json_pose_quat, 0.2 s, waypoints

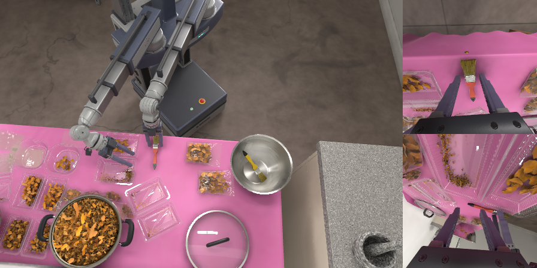R 469 -605 74, 60 39 -70, -72 65 -25, 48. L 460 -475 17, 24 -22 -95, 66 75 0, 46. Camera 937 -631 1202, -29 27 -92, 65 76 2
{"right": {"position": [0.469, -0.605, 0.074], "rotation": [0.384, -0.415, 0.824, 0.041], "gripper": 0.048}, "left": {"position": [0.460, -0.475, 0.017], "rotation": [0.154, 0.345, 0.924, -0.059], "gripper": 0.046}}

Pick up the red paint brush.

{"right": {"position": [0.468, -0.605, 0.075], "rotation": [0.383, -0.415, 0.824, 0.041]}, "left": {"position": [0.460, -0.474, 0.016], "rotation": [0.155, 0.349, 0.923, -0.060], "gripper": 0.000}}
